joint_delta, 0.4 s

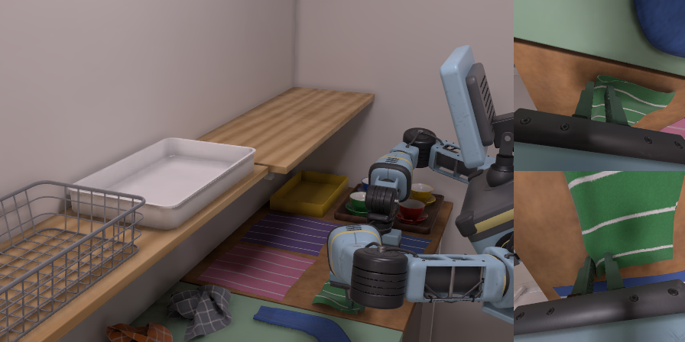R joints 134 26 -104 115 -85 78 -2, 430 -74 14, -1 0 -100, 100 -2 -1, 17. L joints 139 46 -112 122 -80 57 -21, 437 125 16, -1 -34 -94, 100 -3 0, 18. Torso joints 298. Base. Camera 143 1498 842, 36 -88 -33, -93 -38 0

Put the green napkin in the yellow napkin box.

R495498499485501499487492 L496495499488502503492491 B500500500
